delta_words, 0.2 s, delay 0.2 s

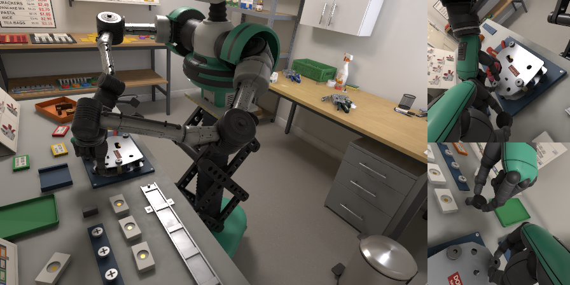R -318 480 673, -2 100 -2, -39 -3 -92, 8, tips 15 31 124, 16 62 125, 6 45 63, -10 43 56, -22 42 51. L -264 445 574, 0 100 -1, 46 -1 -89, 13, tips 16 -27 124, 15 -66 125, 7 -45 63, -11 -43 56, -22 -42 51. Base. Camera 537, 5 51 86, 100 -10 0

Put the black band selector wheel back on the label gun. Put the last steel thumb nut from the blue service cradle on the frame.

R down 2 tipaway 0 open 7t499495500i500505500m500500501r500499500l500500500 L right 0 close 13t501486496i503514496m500500500r500500500l500500500
